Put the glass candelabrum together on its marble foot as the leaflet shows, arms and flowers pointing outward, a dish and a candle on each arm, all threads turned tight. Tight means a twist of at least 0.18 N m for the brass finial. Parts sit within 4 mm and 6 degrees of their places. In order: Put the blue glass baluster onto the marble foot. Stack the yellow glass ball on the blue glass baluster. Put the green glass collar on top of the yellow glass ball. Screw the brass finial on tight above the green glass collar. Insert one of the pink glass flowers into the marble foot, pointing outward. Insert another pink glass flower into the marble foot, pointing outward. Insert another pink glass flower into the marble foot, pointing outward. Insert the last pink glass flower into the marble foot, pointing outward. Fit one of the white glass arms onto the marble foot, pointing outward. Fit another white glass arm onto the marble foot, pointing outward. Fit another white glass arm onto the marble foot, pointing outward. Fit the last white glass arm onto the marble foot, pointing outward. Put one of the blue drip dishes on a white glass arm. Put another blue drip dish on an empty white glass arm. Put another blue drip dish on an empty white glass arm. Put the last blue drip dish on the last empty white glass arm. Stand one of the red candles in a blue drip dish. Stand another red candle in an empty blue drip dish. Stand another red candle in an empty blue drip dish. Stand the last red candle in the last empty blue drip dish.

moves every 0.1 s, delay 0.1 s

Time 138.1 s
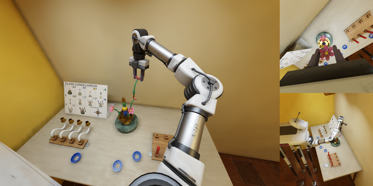C538 R493571382497600500583503444042e547544316

R455513523506463497500
R456522518505463498500
R459532510503463499500
R463539503501463499500
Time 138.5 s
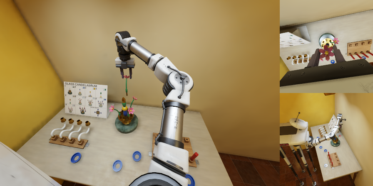C538 R473575392499600506600501496042e531547325

R470545495498466499500
R476546490496470498500
R483542489496477498500
R488535491497484499500
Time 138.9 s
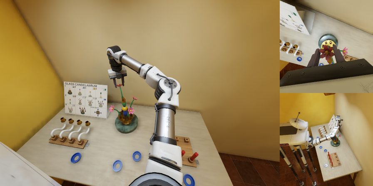C538 R460594391499600503589499545042e525557330

R494526494498491499500
R498519497499495499500
R499510499
hold
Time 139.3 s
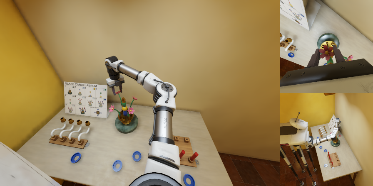C538 R456606388501600500581499559042e524563331

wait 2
R500500500
R499501500
R498503500501500500500
R499505500
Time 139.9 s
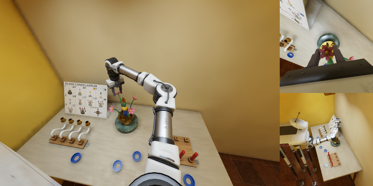C538 R456607388501600501580499559042e524563331

R500506500
R500506500
R500505500
R500505500
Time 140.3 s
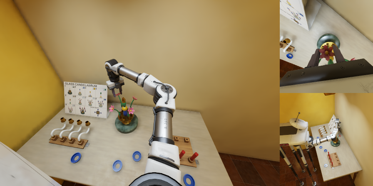C538 R456609388501600501580499559042e525565331

R500506500
R500506500
R500506500
R500506500
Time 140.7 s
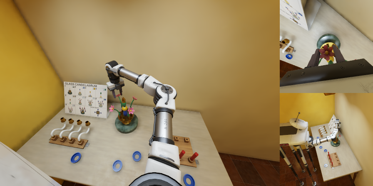C538 R456612388501600501580499559042e525566331

R500506501
R500506501
R500506500
R500504500500500500500
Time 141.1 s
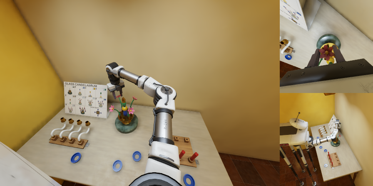C538 R456615388501600501580499559042e525567332

hold
hold
hold
R500500500500500500512
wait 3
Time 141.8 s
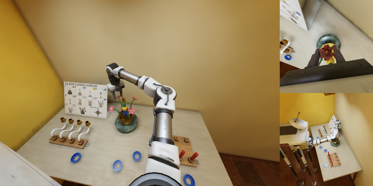C538 R456615388501600501580499559042e525568332

hold
hold
hold
hold
R500490500
